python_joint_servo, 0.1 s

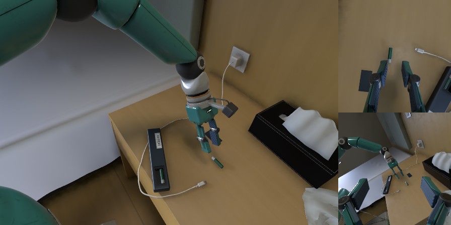R joints 31 50 71 61 91 74, 579 -258 844, 23 97 -8, 88 -24 -41, 96. L joints 5 65 72 15 43 79, 605 101 605, 3 -50 -87, -100 -8 1, 29. Torso joints 375. Camera 316 -91 1058, 41 57 -71, 82 -57 2
right.servo_j([0.541, 0.877, 1.238, 1.070, 1.583, 1.300])
right.gripper.move(0.096)
left.servo_j([0.090, 1.133, 1.253, 0.254, 0.756, 1.373])
left.gripper.move(0.029)
torso.move(0.375)

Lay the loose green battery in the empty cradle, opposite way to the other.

right.servo_j([0.541, 0.878, 1.236, 1.069, 1.584, 1.301])
left.servo_j([0.039, 1.226, 1.110, 0.131, 0.811, 1.442])
